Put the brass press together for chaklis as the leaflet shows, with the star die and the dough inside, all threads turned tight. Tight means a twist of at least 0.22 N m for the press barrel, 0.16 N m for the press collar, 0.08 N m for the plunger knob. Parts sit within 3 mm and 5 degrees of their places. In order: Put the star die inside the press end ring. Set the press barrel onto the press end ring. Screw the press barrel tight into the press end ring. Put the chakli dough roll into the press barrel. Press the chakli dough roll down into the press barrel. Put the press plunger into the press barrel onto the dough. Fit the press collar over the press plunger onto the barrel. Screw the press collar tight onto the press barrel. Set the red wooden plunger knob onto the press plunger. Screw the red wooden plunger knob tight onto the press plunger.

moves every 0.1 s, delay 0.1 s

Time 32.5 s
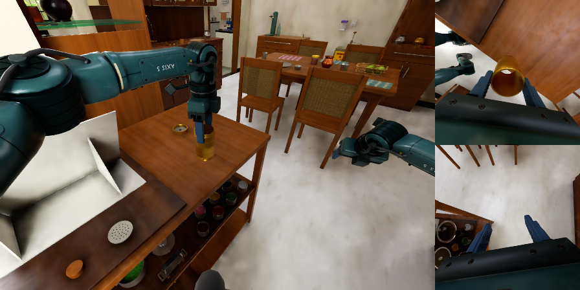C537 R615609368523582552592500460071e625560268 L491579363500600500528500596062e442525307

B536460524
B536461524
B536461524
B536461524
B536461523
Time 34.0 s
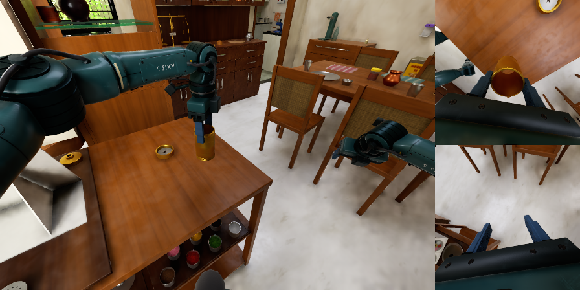C537 R615609368523582552592500460071e625560268 L491579364500600500528500596062e442525307

B525471517
B524473516
B523475515
B521477514
B519479513
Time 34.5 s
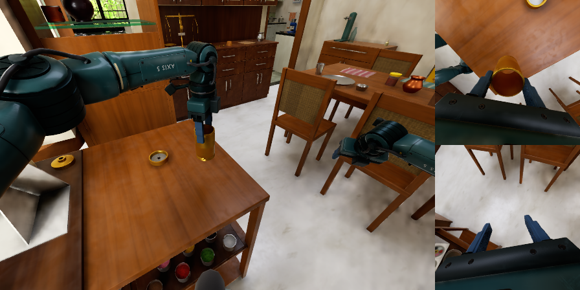C537 R615609368523582552592500460071e625560268 L491579363500600500528500596062e442525307

B518480512
B516482510
B514485509
B512487508
B510489507
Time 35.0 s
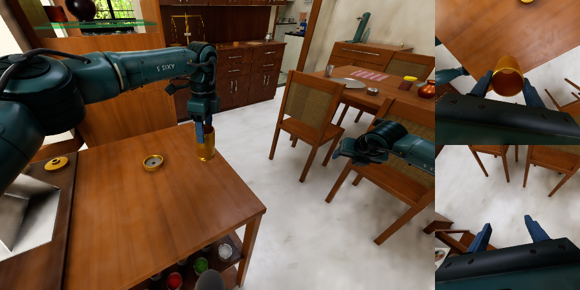C537 R615609368523582552592500460071e625560268 L491579363500600500528500596062e441525307

B508491505
B506493504
B504495503
hold
hold
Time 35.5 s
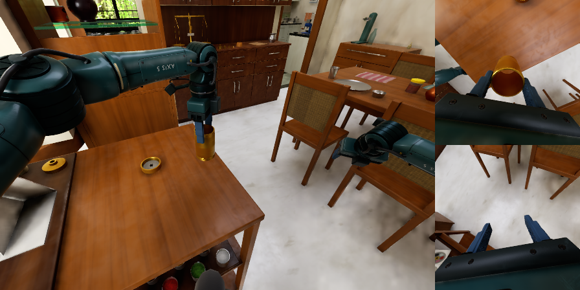C537 R615609368523582552592500460071e625560268 L491579363500600500528500596062e442525307

hold
R500502500 L500501500
R500509500e500509500 L500508500e500508500
R500518500e500518500 L500517500e500517500
R500524500e500522500 L500523500e500522500
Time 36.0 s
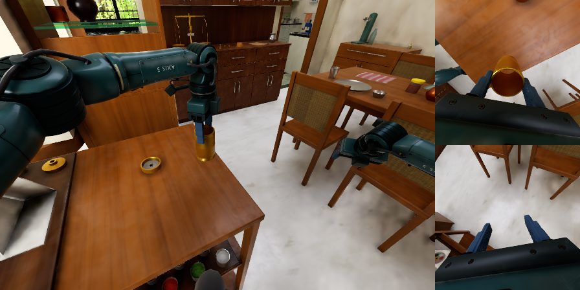C537 R615610368523582552592500460071e625560268 L491580364500600500528500596062e442525307

R500524500e500522500 L500523500e500522500
R500523500e500522500 L500522499e500522500
R500519500e500521500 L500518500e500521500
R500510500e500515500 L500509500e501514499
hold
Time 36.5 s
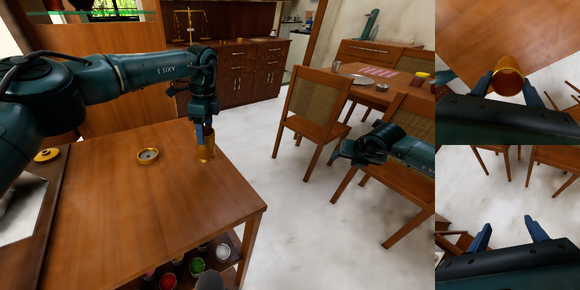C537 R615610368523582552592500460071e625560268 L491580364500600500528500596062e442525307

hold
hold
L500501500
hold
R492500500500498500500 L493499501500496499500
